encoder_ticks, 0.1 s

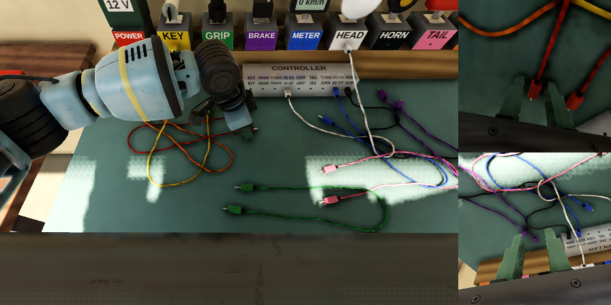R joints 127 85 -80 125 89 -90 39, 435 -410 201, 32 0 -95, 0 100 0, 27. L joints 102 15 -84 89 75 -73 -3, 516 -41 15, 7 -31 -95, 97 23 0, 27. Torso joints 376. Base. Head 0 60. Camera 192 0 460, 50 0 -87, 0 -100 0
3492,3018,1135,3466,3056,1026,2494,27,3213,2218,1092,3065,2899,1218,2011,27,376,0,0,2048,2049,2733

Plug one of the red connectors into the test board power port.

3491,3018,1135,3465,3056,1027,2494,27,3211,2217,1091,3063,2897,1220,2010,0,376,0,0,2048,2050,2733
